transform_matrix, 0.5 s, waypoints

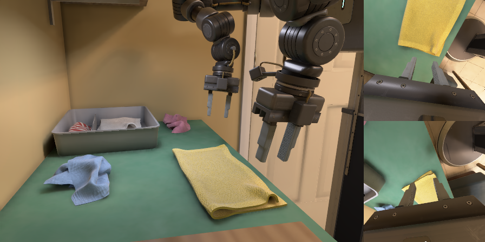R 359 -156 118, 13 14 -98, -96 24 -10, 45. L 372 242 124, 14 -14 -98, -97 -20 -11, 41. Base. Camera 617 674 301, -16 -96 -24, -99 16 0
right matrix: -0.227 -0.965 0.133 0.359 -0.960 0.244 0.135 -0.156 -0.163 -0.097 -0.982 0.118; gripper: 0.045
left matrix: 0.180 -0.974 0.140 0.372 -0.970 -0.199 -0.140 0.242 0.164 -0.111 -0.980 0.124; gripper: 0.041
base: 0.000 0.000 0.000

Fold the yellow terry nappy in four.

right matrix: -0.370 -0.922 0.114 0.359 -0.915 0.382 0.125 -0.145 -0.159 -0.058 -0.986 0.102; gripper: 0.053
left matrix: 0.424 -0.899 0.108 0.420 -0.890 -0.436 -0.131 0.152 0.165 -0.041 -0.985 0.126; gripper: 0.052
